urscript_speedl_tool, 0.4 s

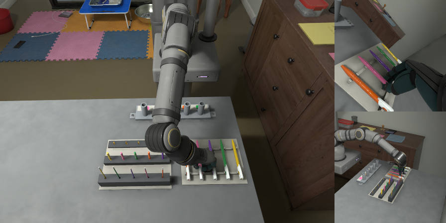R 89 580 248, 0 100 0, 100 0 1, 6, tips 13 29 105, 20 48 106, 6 48 105. Base. Camera 602, -1 79 62, 100 2 0

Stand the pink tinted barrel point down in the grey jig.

speedl(in_tool([0.031, -0.027, -0.094, 0.28, -0.23, 0.27]), a=5)
rq_move(255)
set_thumb([0.000, 0.000, 0.000])
set_index([0.000, 0.000, 0.000])
set_middle([0.000, 0.000, 0.000])
set_base([0.000, 0.000, 0.000])
